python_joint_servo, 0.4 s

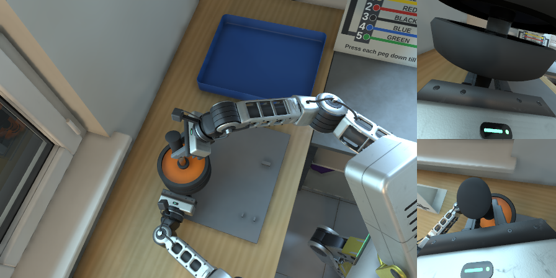R joints 93 7 -64 61 -109 72 13, 628 53 307, 52 44 -73, 64 -77 -1, 26. L joints 51 9 -26 31 -59 69 -101, 632 45 81, 29 -96 1, -96 -29 0, 32. Torso joints 325. Base. Camera 242 287 1246, 32 -30 -90, -81 -58 -9
right.servo_j([1.630, 0.114, -1.125, 1.066, -1.907, 1.263, 0.225])
right.gripper.move(0.026)
left.servo_j([0.898, 0.160, -0.451, 0.549, -1.035, 1.196, -1.769])
left.gripper.move(0.032)
torso.move(0.325)
base.move(0.000, 0.000, 0.000)

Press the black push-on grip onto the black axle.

right.servo_j([1.613, 0.118, -1.129, 1.054, -1.910, 1.241, 0.194])
right.gripper.move(0.017)
left.servo_j([0.898, 0.159, -0.451, 0.541, -1.037, 1.200, -1.774])
left.gripper.move(0.000)
